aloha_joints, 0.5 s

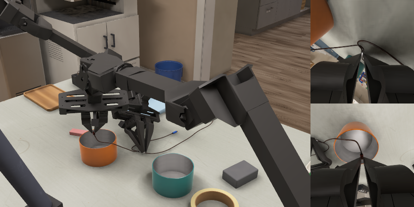R joints 75 44 51 -8 62 28, 250 130 83, 22 34 -92, -76 65 6, 4. L joints 39 40 87 60 68 -83, 330 40 16, -50 -63 -59, 84 -20 -50, 5. Camera -248 -401 512, 73 51 -45, 57 -82 0
[0.681, 0.704, 1.516, 1.045, 1.194, -1.444, 0.08, 1.302, 0.777, 0.897, -0.134, 1.076, 0.496, 0.07]

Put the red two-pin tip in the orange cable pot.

[0.681, 0.705, 1.515, 1.044, 1.195, -1.444, 0.04, 1.278, 0.864, 0.889, -0.120, 1.007, 0.476, 0.30]
